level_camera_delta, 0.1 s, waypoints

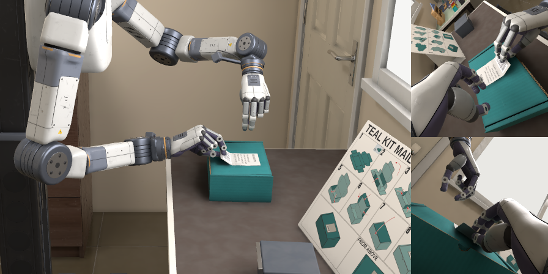R 62 622 1555, 86 50 7, 50 -86 4, 0, tips 15 41 124, 24 52 125, 6 51 125, -10 43 56, -22 41 51. L 137 572 1651, 0 100 -3, -6 3 100, 26, tips 15 -26 124, 24 -67 126, 7 -67 125, -10 -40 66, -21 -39 59. Base. Camera 720, 1 35 94, 100 -3 0

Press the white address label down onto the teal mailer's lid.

R501501500500500499500t499510497i499495498m500494497r500499500l500500500 L490520450500500500499t500500500r500500500l500500499 B500500500
